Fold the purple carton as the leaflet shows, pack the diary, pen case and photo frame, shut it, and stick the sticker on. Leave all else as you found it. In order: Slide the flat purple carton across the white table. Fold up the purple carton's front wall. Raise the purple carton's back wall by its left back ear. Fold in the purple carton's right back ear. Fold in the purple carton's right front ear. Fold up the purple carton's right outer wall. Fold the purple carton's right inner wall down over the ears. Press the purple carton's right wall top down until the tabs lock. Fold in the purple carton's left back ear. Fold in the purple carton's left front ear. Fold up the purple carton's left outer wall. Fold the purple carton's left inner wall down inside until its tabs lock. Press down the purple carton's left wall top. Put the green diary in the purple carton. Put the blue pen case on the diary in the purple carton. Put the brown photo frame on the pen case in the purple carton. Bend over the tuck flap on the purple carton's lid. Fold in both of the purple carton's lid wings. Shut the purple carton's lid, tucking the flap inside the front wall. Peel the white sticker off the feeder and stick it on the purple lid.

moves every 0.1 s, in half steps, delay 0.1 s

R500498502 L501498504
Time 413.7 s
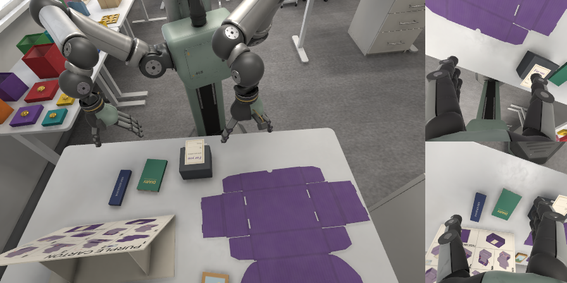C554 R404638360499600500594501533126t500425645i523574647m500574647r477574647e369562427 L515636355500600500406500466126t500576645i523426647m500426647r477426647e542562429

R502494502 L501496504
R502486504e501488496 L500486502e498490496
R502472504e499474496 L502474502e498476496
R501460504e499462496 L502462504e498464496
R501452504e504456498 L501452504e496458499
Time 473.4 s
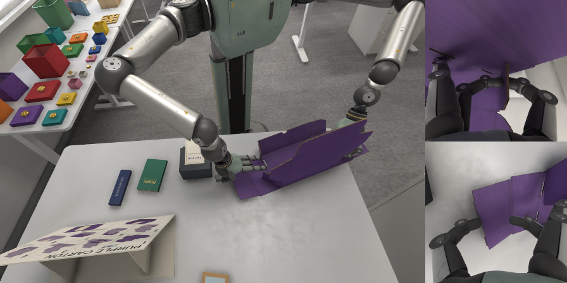C554 R505683338529595509592470526046t500466628i523600631m500530631r477602630e429583367 L603686357470582452586501449000t500521626i523411640m500505624r477412641e661592449

R528480506501498490500e497494501
R531480507502498488500t500513498e497492501
R531484507504498489500t500510500
R531486507504498489500t500506502
R529488508504500489500t500501505
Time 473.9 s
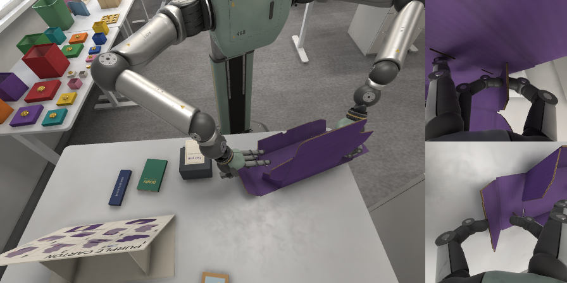C554 R510676339537592512588461527033t500480623i523600631m500530631r477602630e427580368 L603686357470582451586501449000t500521626i523411640m500504625r477412641e661592448

R531488509505500487500t500497506
R524490509505500487500t500494507
R487494495t500491507
R445500482t500489506
R422522474497500508500t500489505
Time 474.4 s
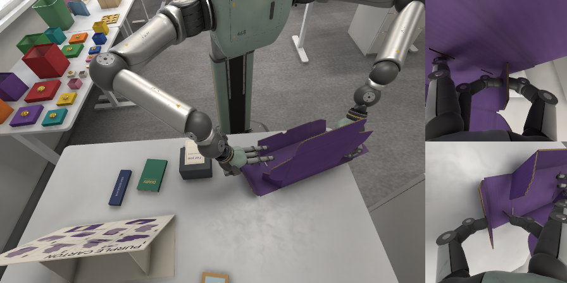C554 R509674339544589514585454525038t500474630i523600631m500530631r477602630e423581371 L603686357470582451586502449000t500521626i523410639m500504625r477412641e661592449

R423546477493500521500t500493500
R454568486489500530500t500497498
R489572496491500531500e550508467
R504546501494500521500e542502473
R504516501
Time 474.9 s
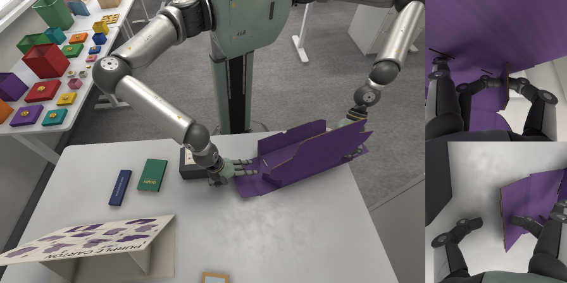C554 R498688335524597508593475528044t500468629i523600631m500530631r477602630e428583368 L603686357470582451586502449000t500521626i523410639m500504624r477412641e661592449

hold
hold
hold
R520504497499496504500
R539508497497492508500
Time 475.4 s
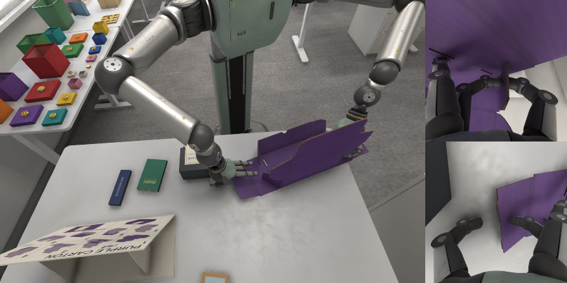C554 R499689335522597507593477529044t500468629i523600631m500530631r477602630e430583367 L603686357470582451586501449000t500521626i523410640m500504625r477412641e661592449

R549506505497494509500
R552500510497498509500
R554496515493502519500
R556490516490502528500i500502498
R556486516488502534500r500499501e619476470
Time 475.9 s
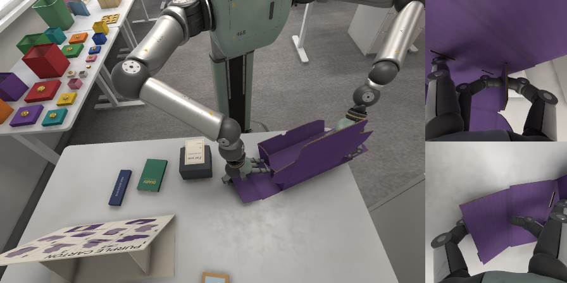C554 R512688338507600503594492534044t500468629i523600631m500530631r477603629e447582360 L603686357470582451586501450000t500521626i523410639m500504625r477412641e661592449

R550482514487504536500r500499501
R536474511487504536500
R530466511489502532500i500504496r500499500e618466498
R530462511489500530500t500502500e614454507
R534460512491500526500t500503499i500505495r500502498e609450516
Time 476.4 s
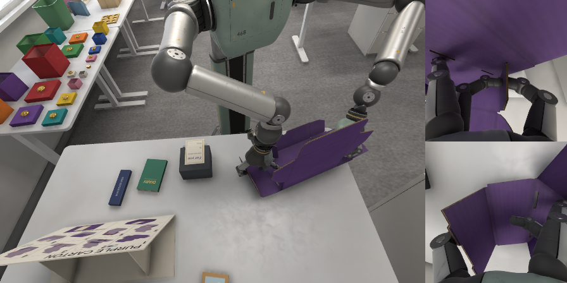C554 R521681341478597492592523531046t500466629i523598633m500530631r477599632e477573358 L603686357470582451586502450000t500521626i523409639m500504625r477412641e661592449

R543456516499500510500i500506494r500504496e575456516
R553454519505500491500t500504499r500504496e523474508
R559458519508500477500t500504499i500507493r500502498
R558466521510500472500t500504499i500506494r500501500
R567474522511500470500t500504499i500505496r500499501
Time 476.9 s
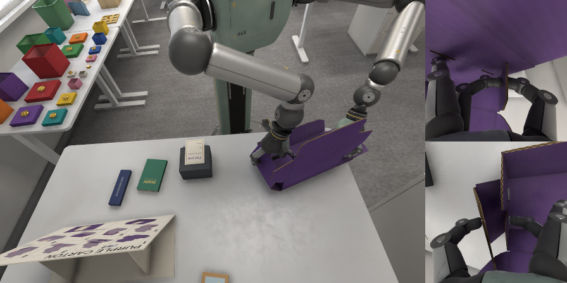C554 R533671345483598494593518532045t500467629i523600631m500530631r477604628e483566359 L603686357470582451586501449000t500521626i523409639m500504625r477412641e661592448

R568486522510500472500t500504499
R543496516507500481500i500502498r500499501
R515500505i500499500
Rt500502500i500499501
R502502501501500498500
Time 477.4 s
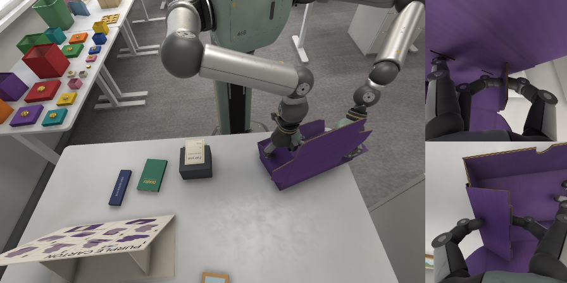C554 R545668349500600500595501532043t500470628i523602629m500530631r477603629e479567359 L603686357470582451586501449000t500521626i523409639m500504625r477412641e661592448

R515510505503500491500t500501500
R528518510506500483500
R526522509507500481500
R514518507507500481500t500502501
R486490497511500476500
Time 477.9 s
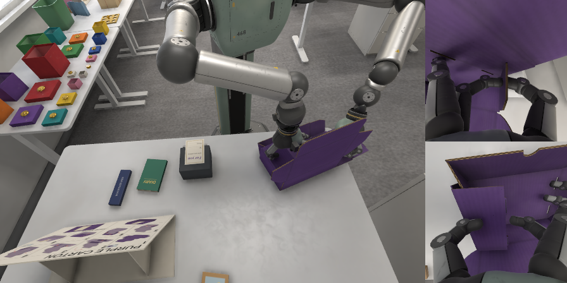C554 R549670350510599503594490532044t500469627i523603629m500530631r477603629e476570358 L603686357470582451586501449000t500521626i523409639m500504625r477412641e661592448

R460460488514498467500t500501503e376502507
R435446481514500462500t500500503e348504520
R418450479514500462500e339512534
R404466478514500462500e345524548
R394480475513500464500t500499500e358528559
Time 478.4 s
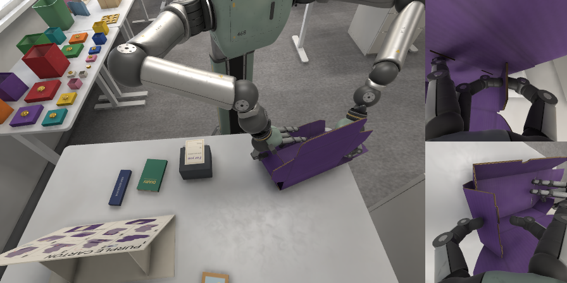C554 R532659346542589515585455529043t500470630i523603629m500530631r477603629e437574364 L603686357470582451586502449000t500521626i523409639m500504625r477412641e661592449

R392496474512500468500t500499499
R392506474510500472500
R393514472511500476500
R401526475510500478500
R426556486507500479500
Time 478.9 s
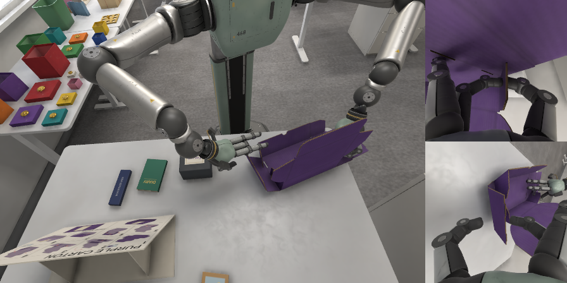C554 R504661340564574522570432523044t500469629i523603629m500530631r477603629e412582380 L603686357470582451586501449000t500521626i523409639m500504625r477412641e661592448

R455580496507500481500
R480560501504500489500
hold
hold
hold
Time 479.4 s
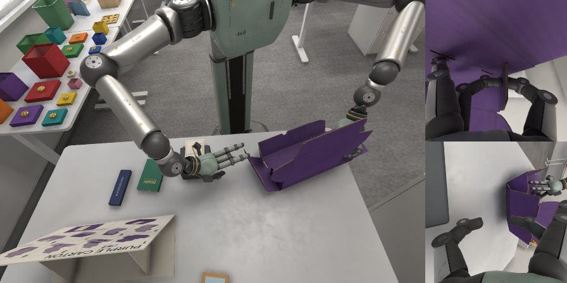C554 R497672340570567524563426522044t500469629i523603629m500530631r477603629e410587381 L603686357470582451586501449000t500521626i523409639m500504625r477412641e661592448

hold
hold
hold
R502498501
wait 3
R518504504t500505500m500496500e508496490
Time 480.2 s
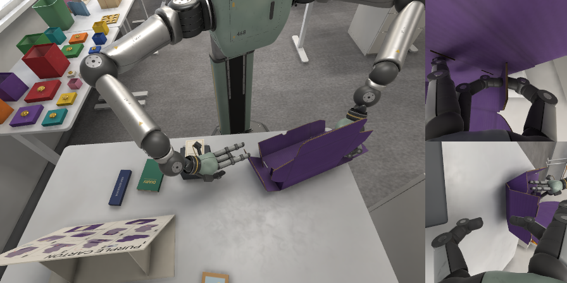C554 R497672340570567524564426522044t500469629i523603629m500530631r477603629e410587381 L603686357470582451586502449000t500521626i523409639m500504625r477412641e661592448

R536508507501498498500t500506500m500493500
R544510507501496496500m500490500
R542510507t500504500m500495500
R542510509501498498500m500495500
R541510510501496498500t500503500
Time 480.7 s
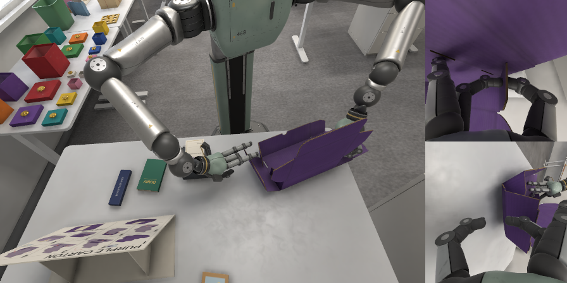C554 R507674341571566526562425522030t500474629i523603629m500522631r477603629e415589377 L603686357470582451586502449000t500521626i523409639m500504625r477412641e661592448

R542510509501496498500t500503499
R542510509501498498500t500504499
R542520513t500501499m500497499r500499501
R543526517t500503498i500497502m500493497r500496504
R546510519t500506497i500494505m500489495r500494505
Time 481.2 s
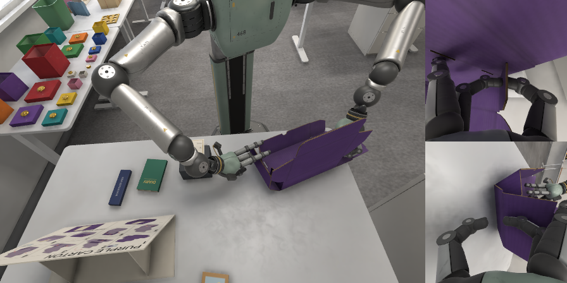C554 R518678344571565528560424523023t500478629i523604628m500518630r477603629e421592373 L603686357470582451586501449000t500521626i523409639m500504625r477412641e661592448

R550488520500500500500t500501500i500499500m500502501r500501499e517500489
R552476521i500501499m500508505e517494489
R546474521499498502500i500503498m500510506r500503497e517490489
R531478515491490507500t500499501i500502499m500508504r500501499
R516486508483480513500i500501500m500506503
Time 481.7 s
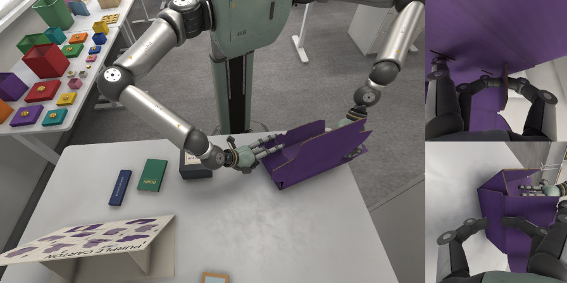C554 R530674349570565529560424525022t500479628i523603629m500519630r477602629e426590370 L603686357470582452586502449000t500521626i523409639m500504625r477412641e661592448

R509490505478476513500i500499501
R509492505478474513500
R508492507478474515500
R509492505478474515500m500502501
R509492505478474513500
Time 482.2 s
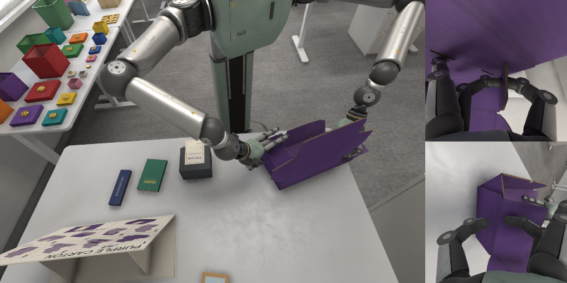C554 R532671350554579528560440552024t500479629i523603629m500521631r477603629e434582365 L603686357470582452586501449000t500521626i523409639m500504625r477412641e661592448

R508492507476476513500m500501501
R504494508471480509500
R502494507467482503500e504474501
R501492504468484501500m500501501
R501492504468486501500
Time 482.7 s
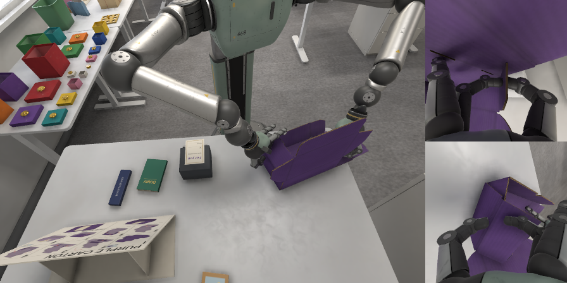C554 R533669351544589516551461576024t500479629i523603629m500520631r477603629e437575364 L603686357470582451586501449000t500521626i523409639m500504625r477412641e661592448

R501494504467486499500
R501494504467486499500
R501494504467486499500m500501500
R501494504468486501500m500499500
R499494504467488503500
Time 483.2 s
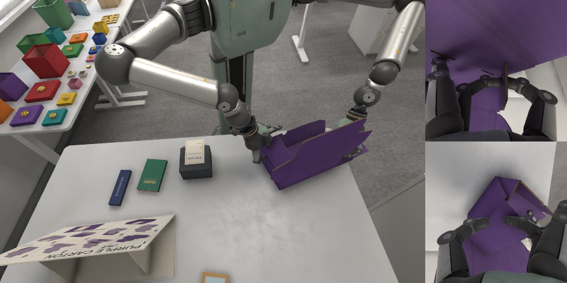C554 R533668352543590496541484590024t500479629i523603629m500520632r477603629e435573365 L603686357470582451586501449000t500521626i523409639m500504625r477412641e661592448

R501494503466492505500
R501496503466496505500e522488493
R501496503464498506500m500500499
R501494503463500508500
R501494503465500509500
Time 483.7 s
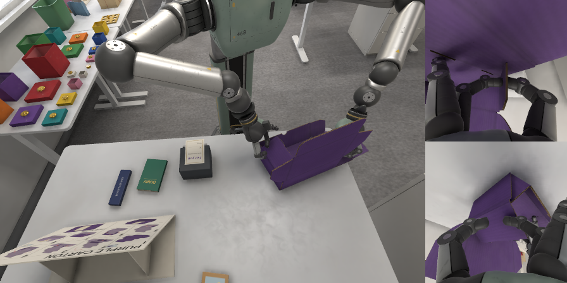C554 R533666352539586468534519592022t500479629i523603629m500519630r477603629e440570364 L603686357470582451586501449000t500521626i523409639m500504625r477412641e661592448

R500496500466500507500
R500498500468502506500
R500500500482516504500
R499502497495530502500m500501501
R499504496502536501500
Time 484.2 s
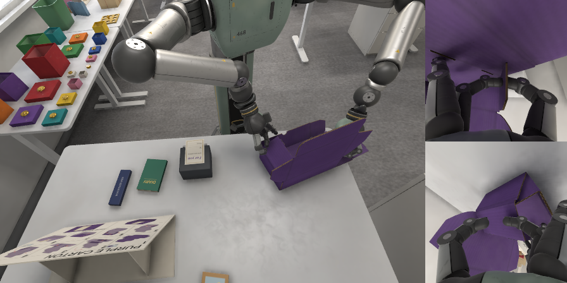C554 R532664352531578445538542582023t500479629i523603629m500519630r477603629e457568359 L603686357470582451586501449000t500521626i523409639m500504625r477412641e661592448

R500504494503538499500m500500501e599480495
R501502492503540499500e601470502
R501502492503540499500m500499501e602464511
R501502492501540498500e596462517
R501504492503540499500i500501499e582470519
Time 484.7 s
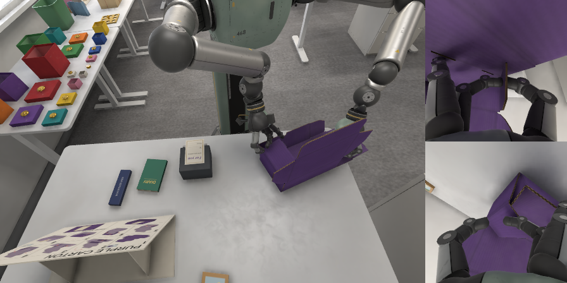C554 R531664351514579440563540566022t500479629i523603629m500518630r477603629e481560361 L603686357470582451587501450000t500521626i523409639m500504625r477412641e661592448

R501510492508534494500i500501499e537488509
R500516494515524488500i500501499
R499524496521514482500
R501528498523508478500m500502501e409540482
R501518498514504486500i500499500e436534488
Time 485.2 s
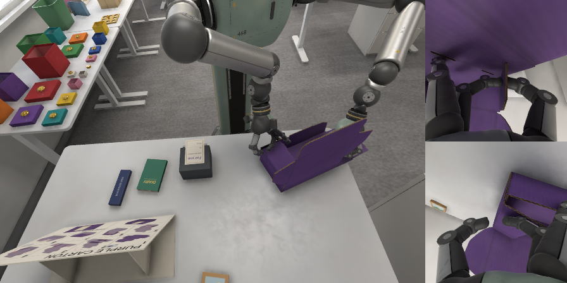C554 R532667350508584446579528555021t500479629i523604628m500518631r477603629e479560360 L603686357470582451586501450000t500521626i523409639m500504625r477412641e661592448

Ri500499501
R503504499501500498500i500499501m500503502
Ri500499501
Ri500498501m500504502
Rm500505503
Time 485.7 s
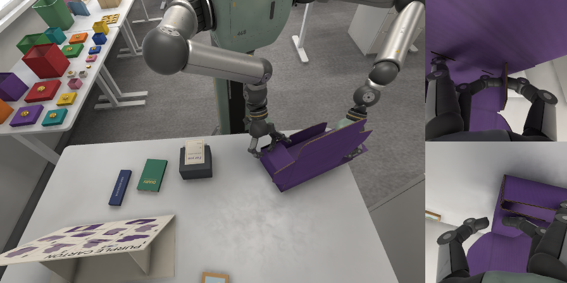C554 R532669350514586451581519556020t500479629i523603629m500517630r477603629e469564359 L603686357470582451586501450000t500521626i523409639m500504625r477412641e661592448

R505504493499500502500i500499501
R508504488502498501500i500500501
R510510489506498494500m500506503
R511518493512500490500i500498501
R510524497520502486500m500507504
